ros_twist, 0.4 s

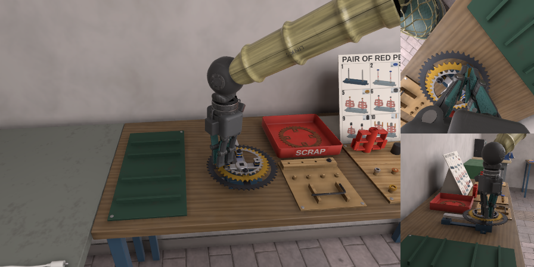R 679 29 95, 0 1 -100, 94 33 0, 8. Camera 119 229 558, 81 -20 -55, -25 -97 -2

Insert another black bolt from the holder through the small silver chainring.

twist: {linear: {x: 0.005, y: 0.002, z: 0.000}, angular: {x: 0.02, y: -0.01, z: -0.35}}
gripper: {position: 0.000}
